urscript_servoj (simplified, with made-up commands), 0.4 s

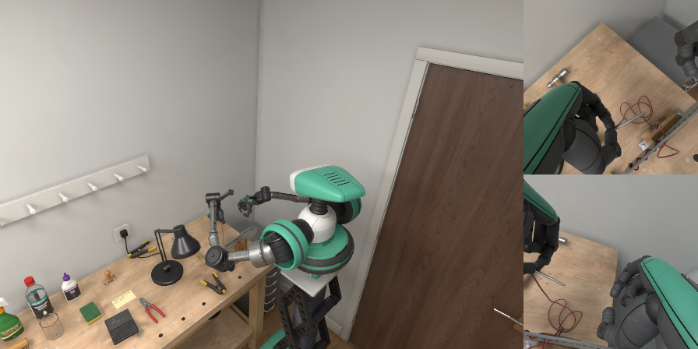R joints 48 28 -56 115 23 -89 78, 477 -11 266, 9 27 -96, 98 -19 4, 6, tips 18 31 106, 18 63 108, 6 43 74, -10 40 66, -21 39 60. L joints 54 30 -45 88 60 -91 30, 507 105 248, -40 -12 -91, -90 26 36, 0, tips 17 -38 106, 19 -51 108, 7 -45 63, -10 -43 56, -22 -42 51. Torso joints 455. Base. Camera -566 968 1406, 58 -62 -52, -72 -70 3
right: servoj([0.8304, 0.4920, -0.9732, 2.0081, 0.4057, -1.5503, 1.3645])
right: rq_move(238)
right: set_thumb([0.018, 0.031, 0.106])
right: set_index([0.018, 0.063, 0.108])
right: set_middle([0.006, 0.043, 0.074])
right: set_ring([-0.010, 0.040, 0.066])
right: set_little([-0.021, 0.039, 0.060])
left: servoj([0.9434, 0.5274, -0.7870, 1.5346, 1.0448, -1.5814, 0.5242])
left: rq_move(255)
left: set_thumb([0.017, -0.038, 0.106])
left: set_index([0.019, -0.051, 0.108])
left: set_middle([0.007, -0.045, 0.063])
left: set_ring([-0.010, -0.043, 0.056])
left: set_little([-0.022, -0.042, 0.051])
set_torso([0.455])
set_base([0.000, 0.000, 0.0000])

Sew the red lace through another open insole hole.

right: servoj([0.7553, 0.5128, -0.8698, 2.0572, 0.4972, -1.6968, 1.5720])
right: rq_move(236)
right: set_index([0.018, 0.063, 0.107])
left: servoj([0.9394, 0.5700, -0.7224, 1.4095, 1.2131, -1.5201, 0.0852])
left: set_thumb([0.020, -0.050, 0.099])
left: set_index([0.022, -0.040, 0.100])
left: set_ring([-0.011, -0.043, 0.055])
left: set_little([-0.022, -0.042, 0.052])
set_torso([0.456])
